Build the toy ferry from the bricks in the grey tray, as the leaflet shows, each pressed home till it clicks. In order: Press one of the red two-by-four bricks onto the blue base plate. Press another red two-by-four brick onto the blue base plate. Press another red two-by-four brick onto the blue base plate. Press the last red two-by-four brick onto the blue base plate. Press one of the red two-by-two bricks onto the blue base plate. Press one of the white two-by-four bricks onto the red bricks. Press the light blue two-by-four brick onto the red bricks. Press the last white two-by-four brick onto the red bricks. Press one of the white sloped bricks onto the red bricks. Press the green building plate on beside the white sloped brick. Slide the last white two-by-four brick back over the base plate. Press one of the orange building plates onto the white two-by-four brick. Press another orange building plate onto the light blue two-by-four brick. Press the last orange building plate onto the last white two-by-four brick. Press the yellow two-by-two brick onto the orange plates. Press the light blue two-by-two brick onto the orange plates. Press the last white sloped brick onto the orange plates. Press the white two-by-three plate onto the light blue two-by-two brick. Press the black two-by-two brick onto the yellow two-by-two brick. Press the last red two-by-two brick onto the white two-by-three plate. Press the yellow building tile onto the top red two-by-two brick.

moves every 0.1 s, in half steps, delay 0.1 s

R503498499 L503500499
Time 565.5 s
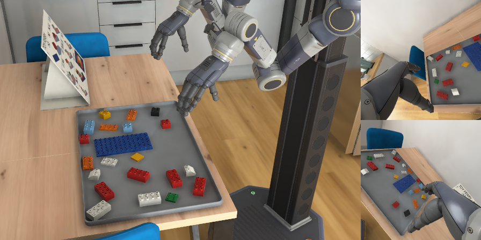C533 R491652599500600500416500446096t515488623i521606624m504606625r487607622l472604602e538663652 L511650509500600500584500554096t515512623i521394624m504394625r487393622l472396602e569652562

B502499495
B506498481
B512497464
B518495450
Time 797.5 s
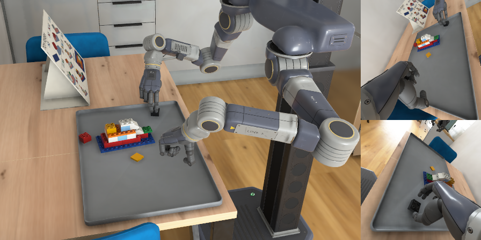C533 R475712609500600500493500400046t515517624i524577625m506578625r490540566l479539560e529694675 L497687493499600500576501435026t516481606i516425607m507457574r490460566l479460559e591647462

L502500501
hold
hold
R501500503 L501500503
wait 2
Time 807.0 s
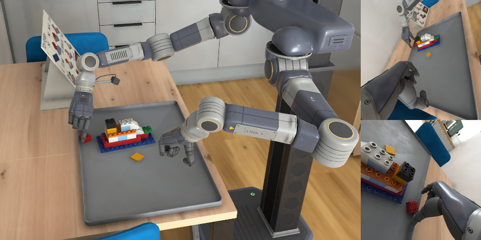C533 R416712561481598498510500401053t515501625i515593625m506544575r490540566l479539560e480663635 L497688493500600500576500435026t516481606i516425607m507457574r490460566l479460559e591647462

R501504503499532494500i501487483
R501504503500534493500t500499497i501490486
R501504503500534493500t500504494i501490492
R501504503499534494500t500510487i501491498
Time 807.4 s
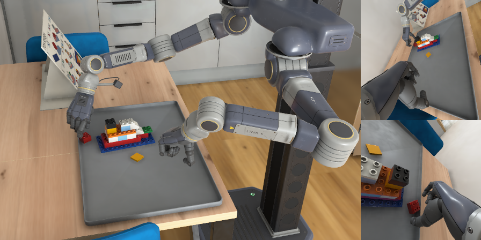C533 R415713562486599502485500401041t516504624i516577608m506544575r490540566l479539560e481666638 L497688493500600500576500435026t516481606i516425607m507457574r490460566l479460559e591647462

R502504504497534493500t500511483i500495500
R501502506497534493500t500510487i500496500
R499504504497534493500t501509493
R501504503497534493500t501509498i500499500e501498506
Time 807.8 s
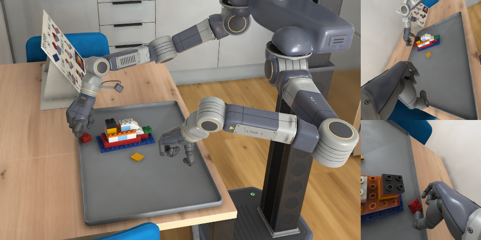C533 R415714563492600503460500408025t516517608i517570608m506544574r490540566l479539560e482668640 L497688493500600500576500435026t516481606i516425607m507457574r490460566l479460559e591647462

R501504503497534493500t500503499i501495498m500500499r500500499l500501499
R499502504496534495500t500499500i500499500m500499500r499500500l500501500
R501504506494532494500t500501500i500501500m500499500r499500500
R499504504495530497500t500504499i500498499m500500499r500501500l501500500
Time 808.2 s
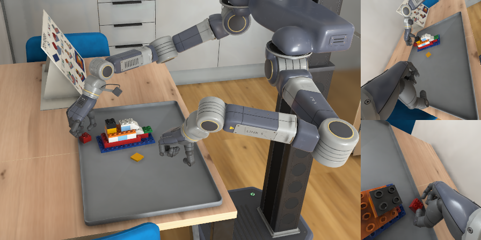C533 R415716563498600502438500422019t516522607i517567607m506543574r490540566l478539559e483669642 L497688493500600500576500435026t516481606i516425607m507457574r490460566l479460559e591647462

R501504503497526498500t501509497i501492497m500500497r500500497l501500498
R502504504497514498500t501501500i500501501m500501500r501500500l500499500
R502500504498504499500r500500501
R501498503i499506502
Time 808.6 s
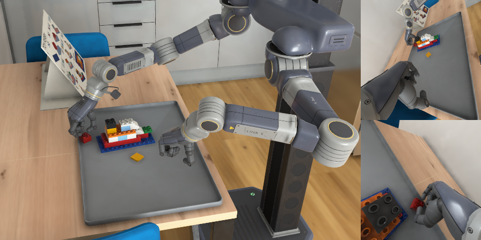C533 R415717563500600500426500432012t517527605i518565607m506543573r490540565l479539559e484670642 L497688493500600500576500435026t516481606i516425607m507457574r490460566l479460559e591647462

Rm500500501
hold
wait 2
R503502502500498500500
R503506502
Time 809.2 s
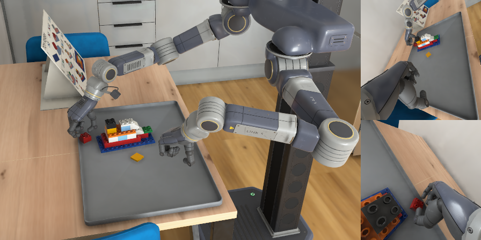C533 R415717563500600500427500432017t517525606i517569608m506544574r490540566l478539559e484670642 L497688493500600500576500435026t516481606i516425607m507457574r490460566l479460559e591647462

R502508504
R501506503
hold
hold
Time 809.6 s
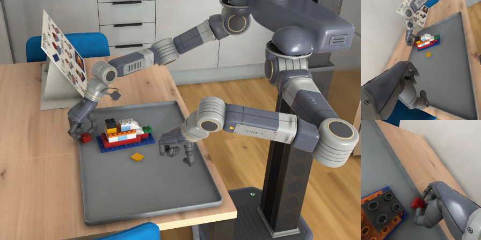C533 R415718563500600500427500432017t517525606i517569608m506544574r490540566l478539559e484671642 L497688493500600500576500435026t516481606i516425607m507457574r490460566l479460559e591647462

hold
Rt500505500i501495500
hold
Ri500495500
Ri500495500
Rt500501500i500495500
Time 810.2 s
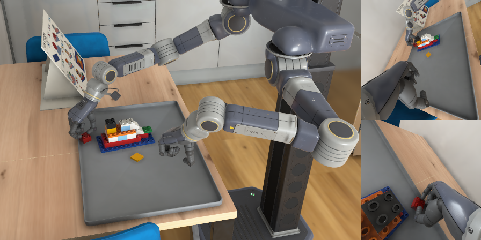C533 R415718563500600500427500432010t517529607i518565608m506544574r490540566l478539559e484671642 L497688493500600500576500435026t516481606i516425607m507457574r490460566l479460559e591647462

Rt500496500i501495500
Ri501495500
Rt500503498i500497498r500500499
Rt501509497i501495496m500500497r500500497l501501498
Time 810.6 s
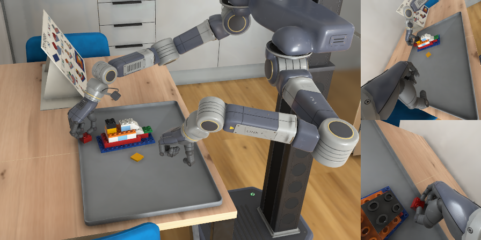C533 R415718563500600500427500432010t517527607i518560608m506544574r490540566l478539559e484671642 L497688493500600500576500435026t516481606i516425607m507457574r490460566l479460559e591647462

Rt501512496i501493495l501501497
Ri502490494m500500497r500500497
Ri502489495m500500497r500500497l501501497
Rm500500497r500500497
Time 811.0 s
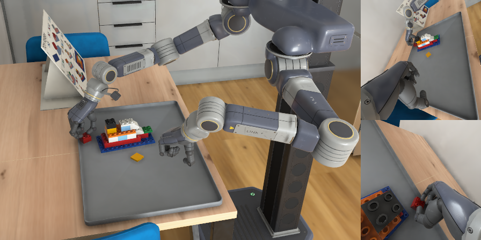C533 R415718563500600500427500432008t518530607i518561608m506544571r490540563l479540557e484671642 L497688493500600500576500435026t516481606i516425607m507457574r490460566l479460559e591647462

Rm500500497r500500497l500500498
Rm500500497r500500497l500500498
hold
Rm500500497r500501497l500501498
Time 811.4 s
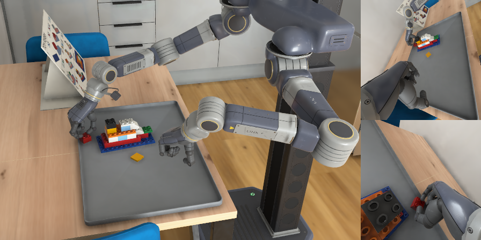C533 R415718563500600500427500432007t518530607i518561609m506544567r490540559l479540554e484671642 L497688493500600500576500435026t516481606i516425607m507457574r490460566l479460559e591647462

hold
Rm500500497l500501498
R503490502
R503474502m500501498r500501499l500501499
R502446501
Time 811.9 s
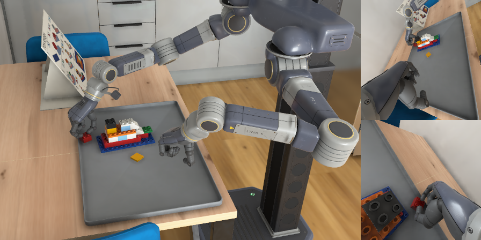C533 R416717563500600500427500432007t518530607i518561609m506544563r490541557l478541551e484671642 L497688493500600500576500435026t516481606i516425607m507457574r490460566l479460559e591647462

R502422501e481464504
R509408501500504500500e480458508
R522404503500512500500
R548422503500520500500
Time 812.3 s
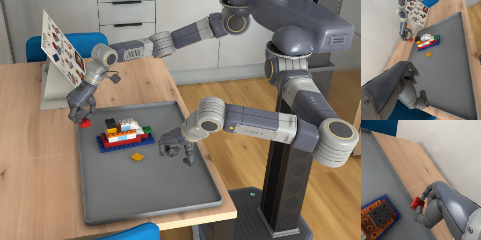C533 R417700563500600500425500434008t518530607i518561609m506545563r490542556l478542551e481664644 L497688493500600500576500435026t516481606i516425607m507457574r490460566l479460559e591647462

R579452504501526498500
R599478503501528498500
R603492504500528500500e509518511
R599504503500526500500e509518504
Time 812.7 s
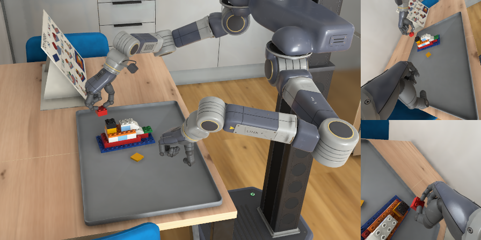C533 R434690564500600500414499450008t518530607i518561609m506545563r490542556l478542551e481664648 L497688493500600500576500435026t516481606i516425607m507457574r490460566l479460559e591647462

R589518504501522498500e512524496
R564528502501514498500e512524496
R529538500
R506534502t499508496i502489494r499501499
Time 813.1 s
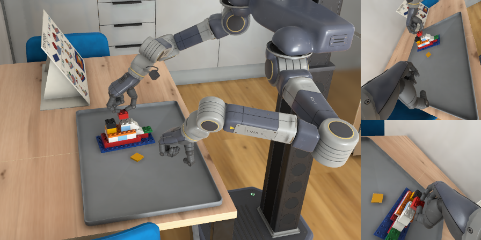C533 R450694564499600500407499462008t518530607i518561609m506545563r490542556l478542551e484669648 L497688493500600500576500435026t516481606i516425607m507457574r490460566l479460559e591647462

R501520503
R503510502
hold
hold
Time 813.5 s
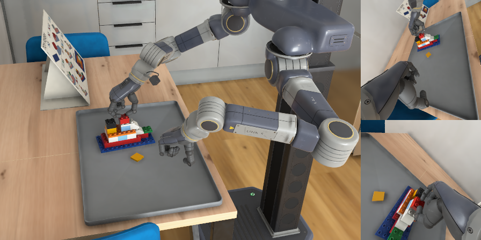C533 R450698564500600500407499462008t518530607i518561609m506545563r490543556l478542551e486672649 L497688494500600500576500435026t516481606i516425607m507457574r490460566l479460559e591647462

R502504501501500498500
hold
hold
R503502502
R505500503500500500500
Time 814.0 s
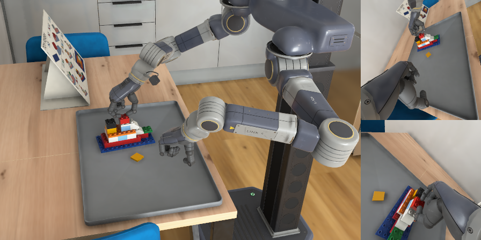C533 R450698564500600500407500462008t517530607i518561609m506545563r490543556l478542551e485672649 L497688494500600500576500435026t516481606i516425607m507457574r490460566l479460559e591647462

hold
hold
R503500502
R502504501
R502510501
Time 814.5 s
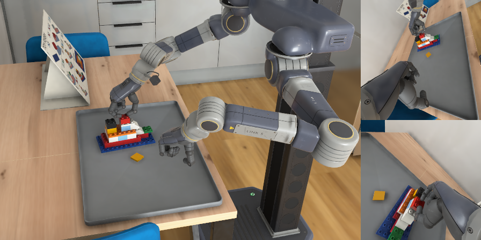C533 R451698564500600500407500462008t517530607i518561609m506545563r490543556l478542551e486672649 L497688493500600500576500435026t516481606i516425607m507457574r490460566l479460559e591647462

R502516501
R501524503
R501528503
R502526501t501510496i502489495
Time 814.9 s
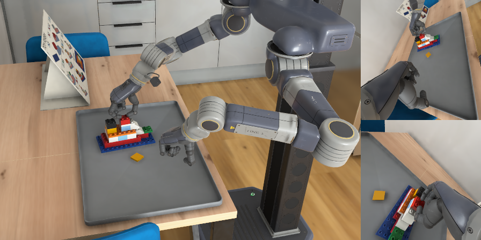C533 R451699565499600499407499462008t518530606i518562608m506545563r490543556l478542551e486673649 L498688494499600500576500435026t516481606i516425607m507457574r490460566l479460559e590647462

hold
hold
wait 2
R502512501t500505498i501494498
R502502501t500501500i500499500
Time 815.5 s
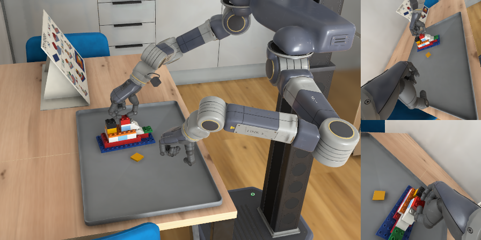C533 R451699565499600499407499462008t518530606i518562607m506545563r490543556l478542551e487674649 L498688494499600500576500435026t516481606i516425607m507457574r490460566l479460559e590647462

R502500501t500498500i500501500
R502500501t500496501i500503500
Rt499495500i499505500
R503498502t499492500i499510500m500499503r500499502l500499501
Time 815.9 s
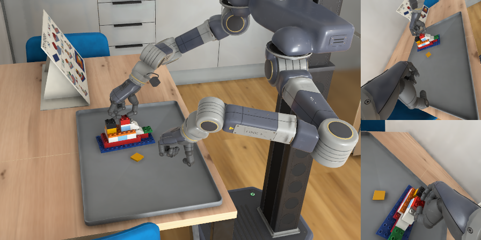C533 R451699564500600500407500462010t518529606i518562607m506545563r490543556l478542551e486673649 L497688493500600500576500435026t516481606i516425607m507457574r490460566l479460559e590647462

R504488498t498488500i498514500m500499506r501497503l501498505
R508480488500498500500t499492500r500498506l500499503e488484489
R513500473500488500500t499497500i499505500m500500506r500499504l501498506e492490487
R519526460500476500500i500499500m500500506r500500503e502506487
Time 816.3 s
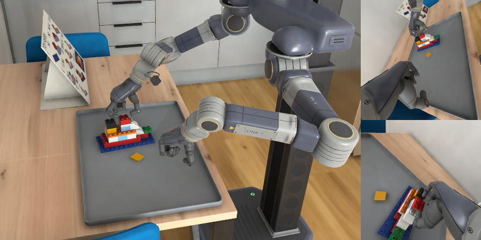C533 R452697563500600500408500462027t516518607i516576607m506544568r490540559l478540554e485671647 L497688493500600500576500435026t516481606i516425607m507457574r490460566l479460559e591647462

R525538454500468500500t500501500i500498500r500500502e506512487
R524540456499466502500m500500503r500500502e505510489
R524540456497466501500r500500502l500500502
R524538456498466499500r500500502
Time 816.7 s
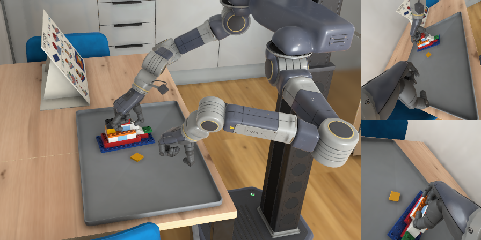C533 R456705553500600501418500442026t516518607i516575607m506543573r490540563l479539558e485673645 L497688493500600500576500435026t516481606i516425607m507457574r490460566l479460559e591647462

R522538457500466500500r500500502
R522536457499468502500r500500502
R519530464497480501500
R515522477498490499500
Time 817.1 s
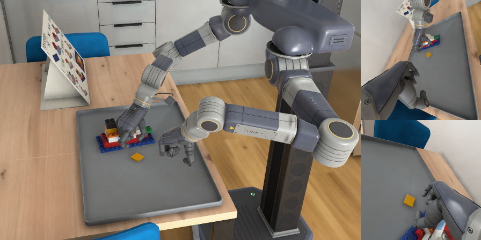C533 R461713543500600501436500423026t516518607i516575607m506543574r490540565l478539560e486675641 L497688493500600500576500435026t516481606i516425607m507457574r490460566l479460559e591647462

R509510489500496500500
R504502498
hold
hold
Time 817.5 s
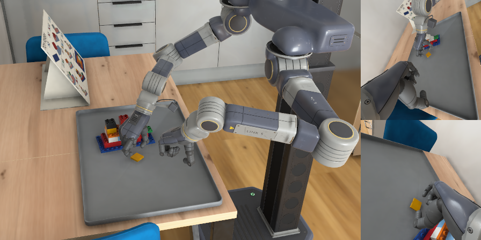C533 R463717539500600500440500420026t516518607i516575607m506543574r490540566l478539560e487676638 L497688493500600500576500435026t516481606i516425607m507457574r490460566l479460559e591647462

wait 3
R499516502
R499532502e506508502
R502534501e506508502
R501526503
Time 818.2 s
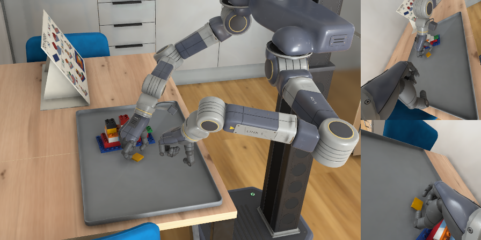C533 R463720539500600500440500420026t516518607i516575607m506543574r490540566l478539560e487677638 L497688493500600500576500435026t516481606i516425607m507457574r490460566l479460559e591647462

hold
R501504503
hold
hold
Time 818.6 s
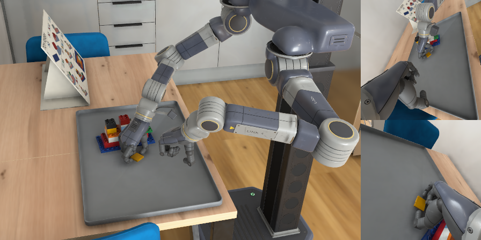C533 R463723539500600500439500420026t516518606i516575607m506543574r490540566l478539560e488678638 L497688493500600500576500435026t516481606i516425607m507457574r490460566l479460559e591647462

Rt501505500i500496501
hold
Ri500496501
R503502502i500496501
Ri500496501
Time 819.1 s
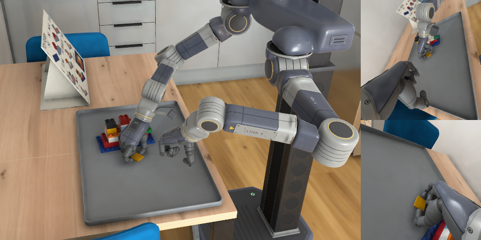C533 R463723539500600500439500420020t517523606i517572607m506543574r490540566l478539560e488678638 L497688493500600500576500435026t516481606i516425607m507457574r490460566l479460559e590647462

Rt500498500i501496500
Rt500495500i501495500
hold
Ri500496501
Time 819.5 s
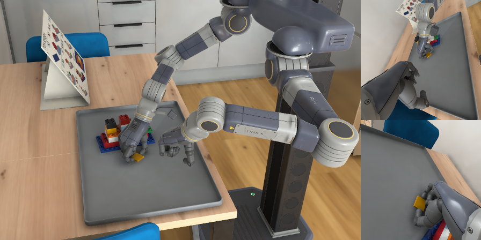C533 R463723539500600500439500420019t517522606i518567607m506543574r490540566l478539560e488678638 L497688493500600500576500435026t516481606i516425607m507457574r490460566l479460559e591647462

Ri500496501
Ri500496501
Ri500500501
Rt500505499i500498499m500500499r500500499l501500499
Rt500509498i501495497m500500497r500500497l501500497
Rt500511498i501492496
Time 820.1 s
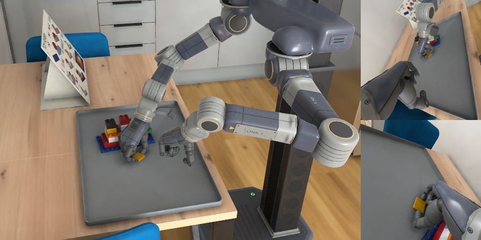C533 R463723539500600500439500420019t517519606i518563607m506543574r490540566l478539560e488678638 L497688493500600500576500435026t516481606i516425607m507457574r490460566l479460559e591647462

Ri502490496m500500497r500500497
Rt500507497m500500497r500500497l501501497
Ri502489495m500500497
Rm500500497r500500497
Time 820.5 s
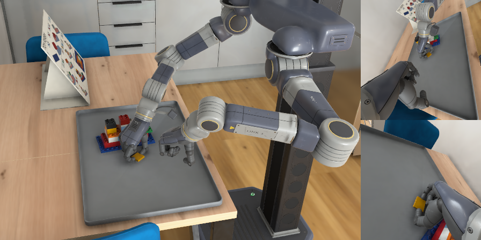C533 R463723539500600500439500420016t517523607i518565608m506544570r490540562l479539556e488678638 L497688494500600500576500435026t516481606i516425607m507457574r490460566l479460559e590647462

Rm500500497r500501497l500500498
hold
Rm500500497r500501497l500500498
hold
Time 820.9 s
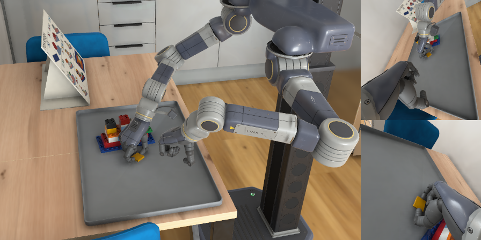C533 R463723539500600500439500420016t517523607i518565608m506544566r490541558l479540553e488678638 L497688494500600500576500435026t516481606i516425607m507457574r490460566l479460559e590647462

hold
R501486503m500501498r499501499l500501499
R501466503
R502440501
R502422501t498506496r500502499l500501499e476466496
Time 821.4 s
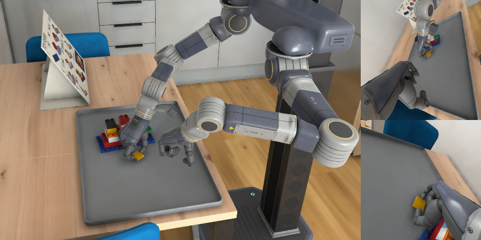C533 R463720539500600500439500420016t518523608i517565608m506544563r490542557l478541552e487677638 L497688493500600500576500435026t516481606i516425607m507457574r490460566l479460559e590647462

R499416504500508500500e476462493
R498422511500516500500e481466492
R493436522500524500500
R486450536500530500500
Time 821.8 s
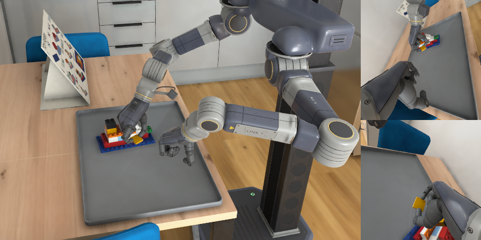C533 R462703540500600500435500424016t518524608i517565608m506545563r490543556l478542551e483669637 L497688493500600500576500435026t516481606i516425607m507457574r490460566l479460559e591647462

R481468547500532500500
R475480556500532500500
R474490557500532500500
R474494557500532500500e502500526
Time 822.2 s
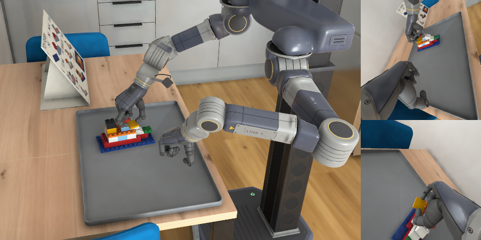C533 R458695550500600500418500442016t517524608i517565608m506545563r490543556l478542551e482668640 L497688493500600500576500435026t516481606i516425607m507457574r490460566l479460559e591647462

R473496559500532500500e501498527
R475498556500528500500
R482510541500518500500
R492520523
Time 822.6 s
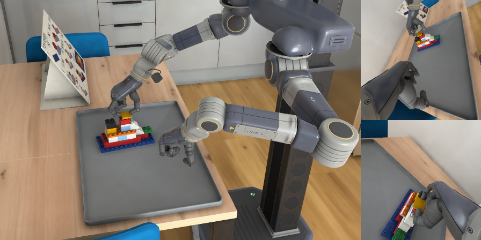C533 R452694562500600499407500463016t517524608i517565608m506545563r490543556l478542551e483669647 L497688493500600500576500435026t516481606i516425607m507457574r490460566l479460559e591647462

R499520509
R502512504502500501500
R502506501
hold
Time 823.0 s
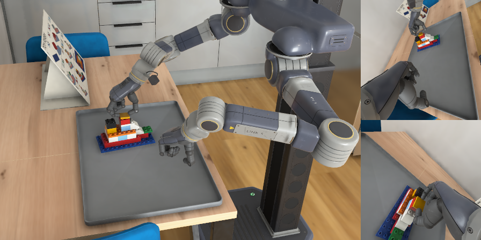C533 R450698565500600500406500466016t517524608i517566608m506545563r490543556l478542551e485671649 L497688493500600500576500435026t516481606i516425607m507457574r490460566l479460559e591647462

hold
hold
hold
R501500503
R499500504
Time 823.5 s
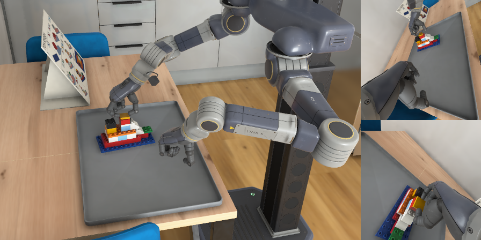C533 R450698565500600500406500466016t517524607i517566608m506545563r490543556l478542551e485671649 L497688493500600500576500435026t516481606i516425607m507457574r490460566l479460559e591647462

hold
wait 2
R501502503
R501506503
R501510503
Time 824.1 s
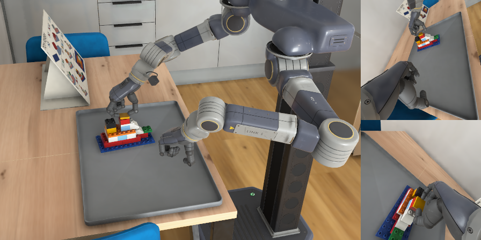C533 R450698565500600500406500466016t517524607i517566608m506545563r490543556l478542551e485671649 L497688493500600500576500435026t516481606i516425607m507457574r490460566l479460559e591647462

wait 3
Rt497505497
hold
hold
R501504503t499503499i501494498
R501500503t501500500i500499500
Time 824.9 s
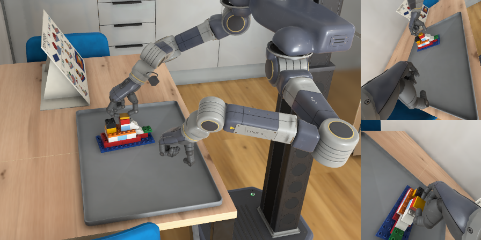C533 R450698565500600500406500466016t517524607i517566608m506545563r490543556l478542551e485671649 L497688493500600500576500435026t516481606i516425607m507457574r490460566l479460559e590647462

Rt500498500i500501500
Rt500497500i500503500
R502500501t499495500i499505500
R502496501t499495500i499507500m500499503r500499502l500499501
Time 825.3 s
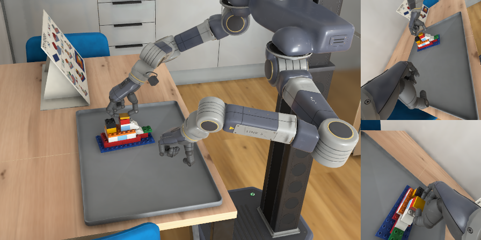C533 R450698565500600500406500466019t517522607i517567608m506545563r490543556l478542551e485671649 L497688493500600500576500435026t516481606i516425607m507457574r490460566l479460559e590647462

R502484501t499499499m500499506r500496504l501497503
R502474501r500499505l500499504
R502480501i500501499m500500506r500499503l501499503
Rm500500506r500501505l500501504
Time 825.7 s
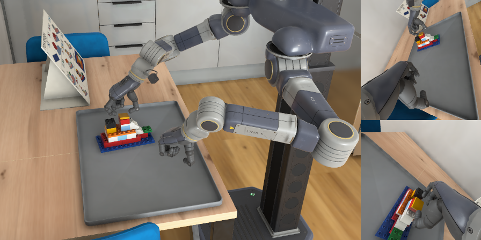C533 R450695565500600500406500466024t516519607i516574608m506543568r490541559l478539553e484670648 L497688493500600500576500435026t516481606i516425607m507457574r490460566l479460559e591647462

Rl501499504
Rm500500503l501499504
Rr500500502
R502496504
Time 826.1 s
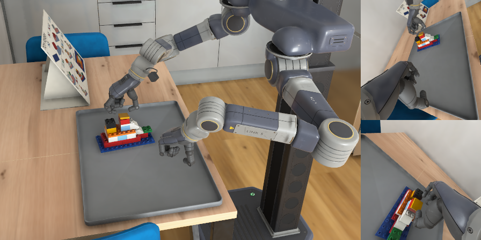C533 R450695565500600500406500466024t516520606i516574607m506543574r490541564l479539558e484670648 L497688493500600500576500435026t516481606i516425607m507457574r490460566l479460559e591647462

Rr500499501l500500501
R501496503r500499501
hold
hold
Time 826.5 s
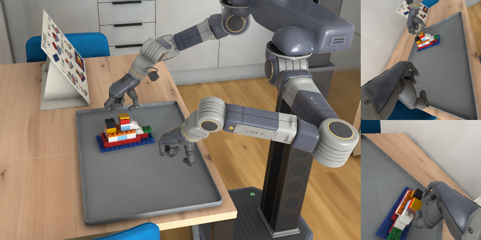C533 R450694565500600500406500466024t516520606i516574607m506543574r490541565l479539560e484669648 L497688493500600500576500435026t516481606i516425607m507457574r490460566l479460559e591647462

hold
Rt501507500i501492500
R503500502t501511500i501488500
R504500501500498500500t501511500i501488500
R504498501t501508500i501495500
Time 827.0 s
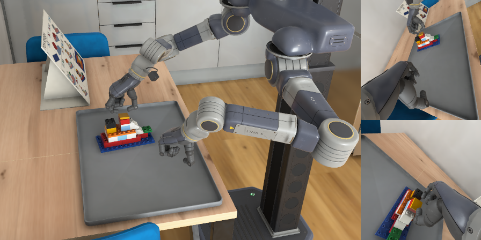C533 R450694565500600500406500466012t517527606i517565608m506543574r490540566l479539560e484669648 L497688493500600500576500435026t516481606i516425607m507457574r490460566l479460559e591647462

R503498502i500496500
R503500502t500501500i500499500
R503514502t500497498i501493498m500500499r500500499l500500499e504502505
R501526503t500498500i500499500m500500501r500500501l500501500e506506506
